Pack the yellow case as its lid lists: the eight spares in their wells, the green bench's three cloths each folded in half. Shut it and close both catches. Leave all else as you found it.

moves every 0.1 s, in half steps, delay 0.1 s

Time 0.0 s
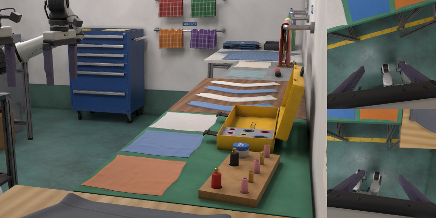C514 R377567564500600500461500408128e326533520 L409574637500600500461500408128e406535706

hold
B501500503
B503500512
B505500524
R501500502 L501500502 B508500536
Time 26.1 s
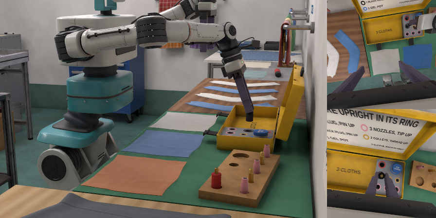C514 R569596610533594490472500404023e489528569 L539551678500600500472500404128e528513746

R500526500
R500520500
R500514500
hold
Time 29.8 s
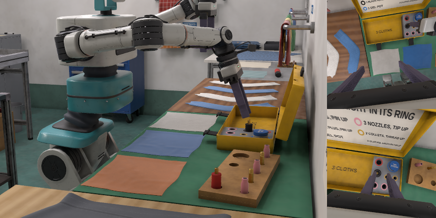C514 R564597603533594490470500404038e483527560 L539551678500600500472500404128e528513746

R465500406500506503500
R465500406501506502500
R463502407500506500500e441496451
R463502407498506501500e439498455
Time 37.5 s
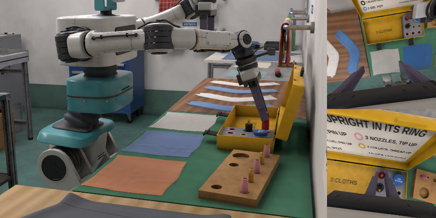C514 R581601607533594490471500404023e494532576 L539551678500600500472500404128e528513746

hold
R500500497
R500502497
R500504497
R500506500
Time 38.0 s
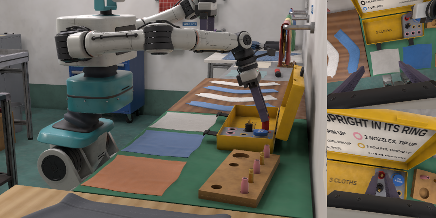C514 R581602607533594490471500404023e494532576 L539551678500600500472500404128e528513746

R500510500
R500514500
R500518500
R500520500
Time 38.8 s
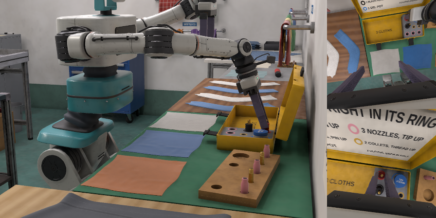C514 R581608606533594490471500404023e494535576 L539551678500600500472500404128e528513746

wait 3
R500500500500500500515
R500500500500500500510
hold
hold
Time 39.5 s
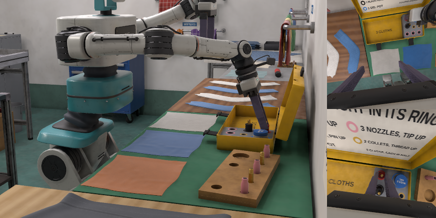C514 R581608606533594490471500404023e494536576 L539551678500600500472500404128e528513746

hold
hold
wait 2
R498488501
R497474503
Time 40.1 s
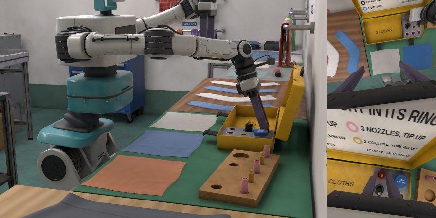C514 R581608606533594490471500404033e494535576 L539551678500600500472500404128e528513746

R496460501
R493452495
R486458472498502501500
R478468445498504501500
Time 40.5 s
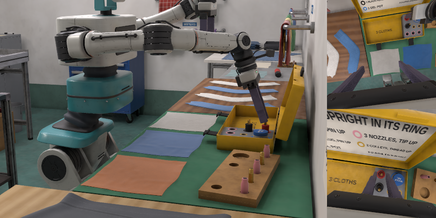C514 R580599606533594490471500404033e492530574 L539551678500600500472500404128e528513746

R472484423501504502500
R472494410501506502500
R471500406500506500500
R471502406500506500500e455494446
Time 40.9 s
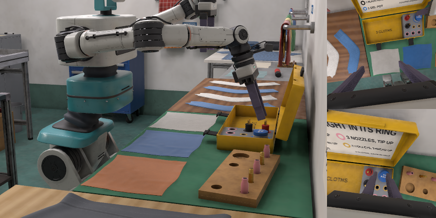C514 R574596588532594489468500405033e484529561 L539551678500600500472500404128e528513746

R471502406500506500500
R471500406498506501500
R471500406498506501500
R471500406501506502500
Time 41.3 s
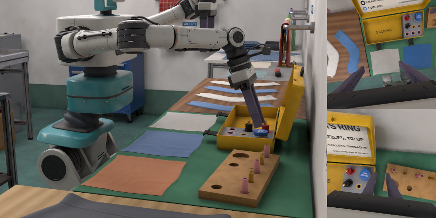C514 R568596568532594487463500407033e474529551 L539551678500600500472500404128e528513746

R469500407500506500500
R471500406500506500500
R471500406498506501500
R471500406498506501500
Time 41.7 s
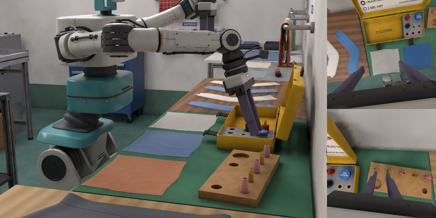C514 R561596547531594486460500409033e465531544 L539551678500600500472500404128e528513746

R471500406500506500500
R471500406500506500500
R471502406500506500500
R472504410498506501500
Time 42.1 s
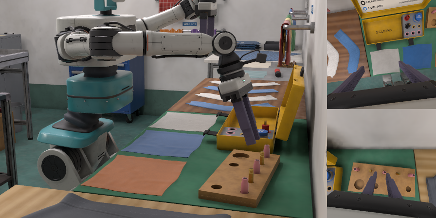C514 R554596526530594485456500410033e458532540 L539551678500600500472500404128e528513746

R477514425498506501500
R487526445
R496534469499502498500
R502538487e506510500
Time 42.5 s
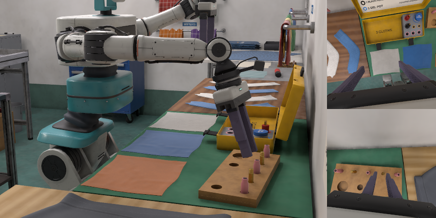C514 R550600511529594484453500412033e457535539 L539551678500600500472500404128e528513746

R505536496e510508502
R506534500e508508503
R504528499e507512502
R504516499e504508502
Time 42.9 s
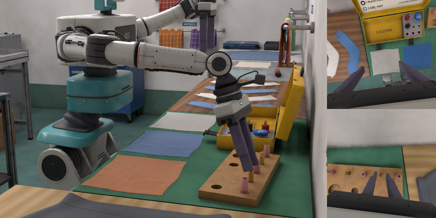C514 R551608511530594484453500412033e459537539 L539551678500600500472500404128e528513746

R501508502
hold
R500500500
hold
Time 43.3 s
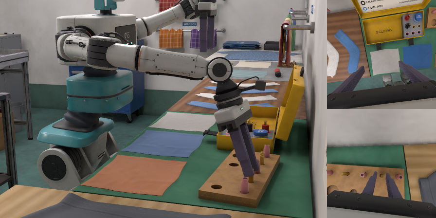C514 R551610511530594483453500412033e459538540 L539551678500600500472500404128e528513746

R500498500500500500494
hold
R500500500
hold
R500500500500500500494
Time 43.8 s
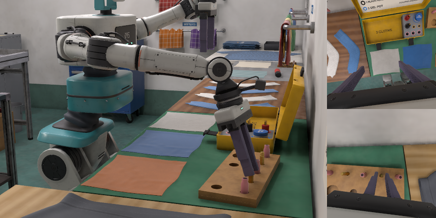C514 R551610511530594483453500412027e459538540 L539551678500600500472500404128e528513746

hold
R500500500500500500494
hold
R500500500500500500495
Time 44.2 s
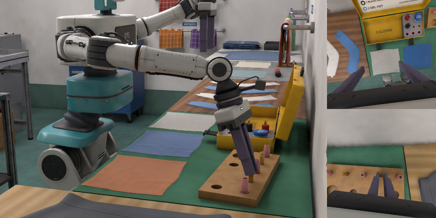C514 R551610511530594483453500412015e459538540 L539551678500600500472500404128e528513746

hold
R500500500500500500497
hold
R500500500500500500497
R500500500500500500497
R500500500500500500497
R500500500500500500497
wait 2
R500494500
R500486500
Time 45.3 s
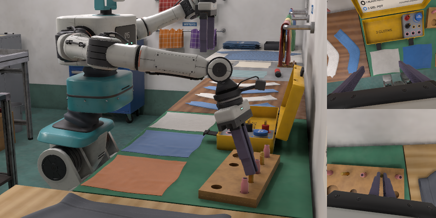C514 R551609511530594483453500412011e459538540 L539551678500600500472500404128e528513746

R500474500
R500466500
R500454500
R501446504
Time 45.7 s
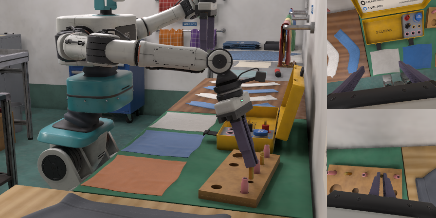C514 R551602510530594483453500412011e458535539 L539551678500600500472500404128e528513746

R503450524
R505460549500496500500
R507478571500494500500
R509492586501494502500
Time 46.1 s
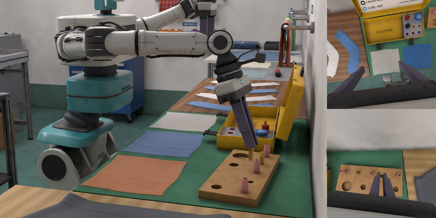C514 R552593520530594484455500411011e457531539 L539551678500600500472500404128e528513746

R510500593501494502500
R511500594500492500497
R511500594500492500500
R511500594501492502500e519488513
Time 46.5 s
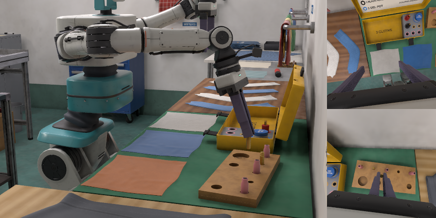C514 R555593541531594485459499409011e460530540 L539551678500600500472500404128e528513746

R508500594501492502500e520486514
R508500594502494499500e524490516
R510500593502494499500
R510500593501492502500
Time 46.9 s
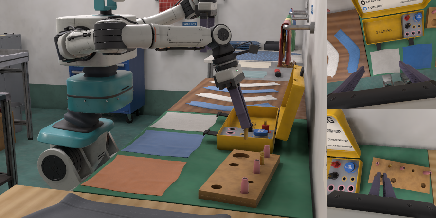C514 R557593561532594487464500407011e465528544 L539551678500600500472500404128e528513746

R511500594501492502500
R511502594500492500500
R510502593500492500500
R507506587502492499500
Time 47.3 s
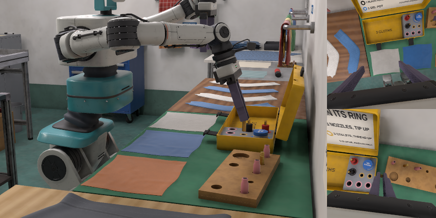C514 R559593582532594489470499405011e473526550 L539551678500600500472500404128e528513746

R506516559
R503524527
R501526510501498502500
R500526503
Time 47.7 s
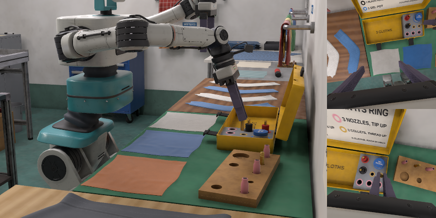C514 R560598590532594490472500404011e477528553 L539551678500600500472500404128e528513746

R500520500500500500500
R500512497
R500506500
hold
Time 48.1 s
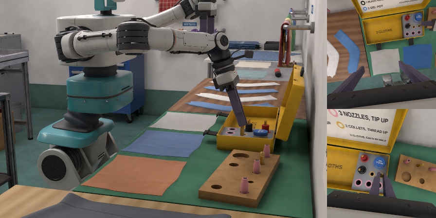C514 R560601590532594490472500404011e477530553 L539551678500600500472500404128e528513746

hold
R500500500
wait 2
R500502500
R500504500
R500508500
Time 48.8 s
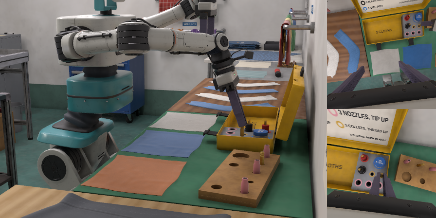C514 R560602590532594490472500404011e477530553 L539551678500600500472500404128e528513746

R500510500
R500514500
R500516500
R500518500e501500502
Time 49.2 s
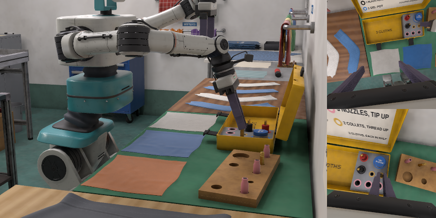C514 R560605590532594490472500404011e478531553 L539551678500600500472500404128e528513746

R500516500
R500514500
R500512500
R500508500
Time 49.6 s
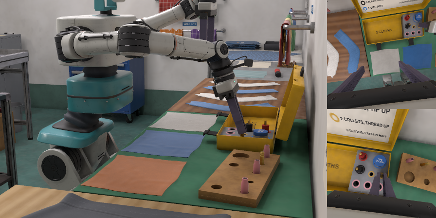C514 R560608590532594490472500404011e478532554 L539551678500600500472500404128e528513746

hold
hold
hold
R500500500500500500508
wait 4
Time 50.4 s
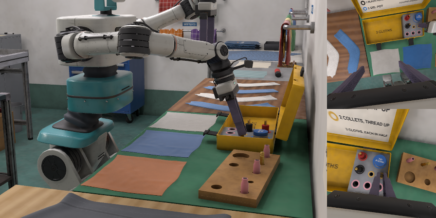C514 R560608590532594490472500404018e478532554 L539551678500600500472500404128e528513746

hold
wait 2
R498490501
R496476501
R495464497
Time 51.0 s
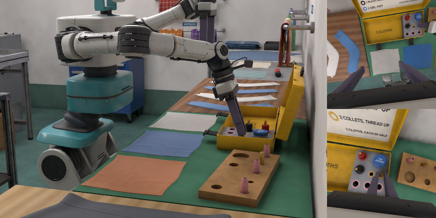C514 R560607591532594490472500404019e478531553 L539551678500600500472500404128e528513746

R495458488
R500468460
R503482428
R506494413
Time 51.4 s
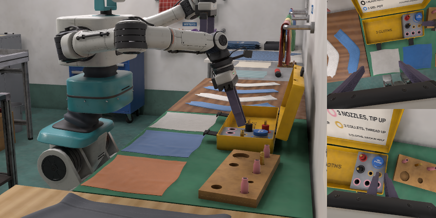C514 R559599585533594490472500404019e473529550 L539551678500600500472500404128e528513746

R507500411
R510502411
R510500411
R509500410
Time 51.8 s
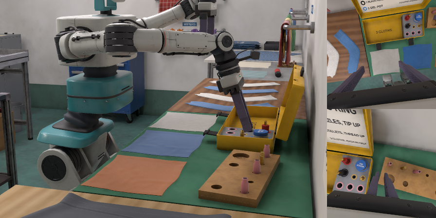C514 R561599565532594491472500404019e468531546 L539551678500600500472500404128e528513746

R509502410
R510510417499502498500
R509518431
R509526455
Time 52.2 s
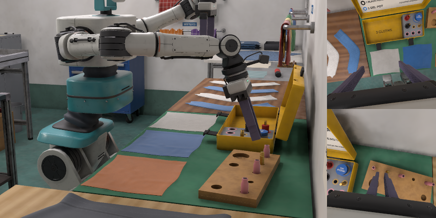C514 R563601546533594490472500404019e466534544 L539551678500600500472500404128e528513746

R508530479
R506532495
R506530498
R504524499e510502505
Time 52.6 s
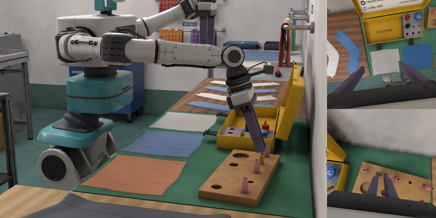C514 R564607542533594490471500404019e468537545 L539551678500600500472500404128e528513746

R503516500
R503506500
R500502500
hold
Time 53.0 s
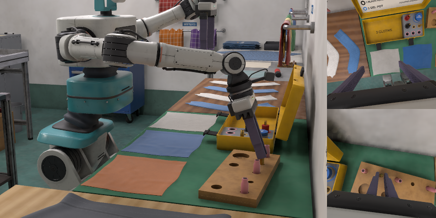C514 R565610542533594490471500404019e468537545 L539551678500600500472500404128e528513746

hold
R500500500500500500494
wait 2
R500500500500500500496
hold
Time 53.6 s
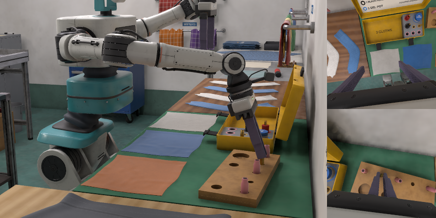C514 R565610542533594490471500404011e468537545 L539551678500600500472500404128e528513746

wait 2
R500500500500500500497
R500500500500500500497
R500500500500500500497
R500500500500500500497
R500498500500500500497
R500492500500500500497
R500484500
R500474500500500500497
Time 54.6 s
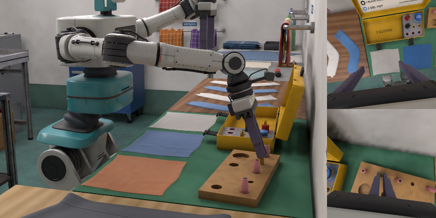C514 R565609542533594490471500404011e468536545 L539551678500600500472500404128e528513746

R500464500
R500452500
R501444504
R500446524
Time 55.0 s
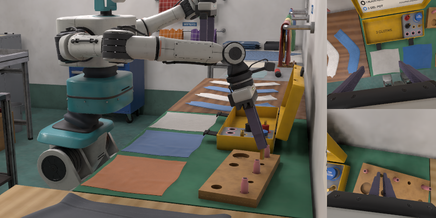C514 R565600542533594490471500404011e468532545 L539551678500600500472500404128e528513746

R497458548
R497476572
R496492589
R495500597
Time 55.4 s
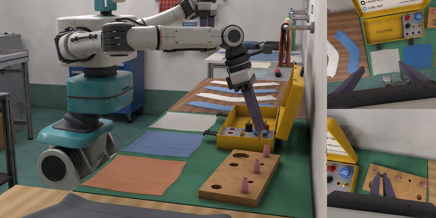C514 R564592554533594490471500404011e469529547 L539551678500600500472500404128e528513746

R495500597
R497500596
R497500596
R495500597
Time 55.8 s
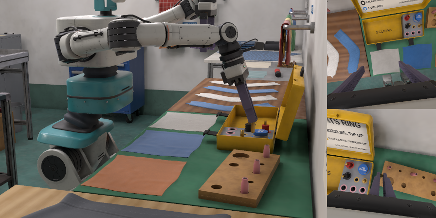C514 R563593575533594489471499404011e474527551 L539551678500600500472500404128e528513746

R494500596501500502497e531486532
R494506590e533490535
R496512581e528494532
R497522551
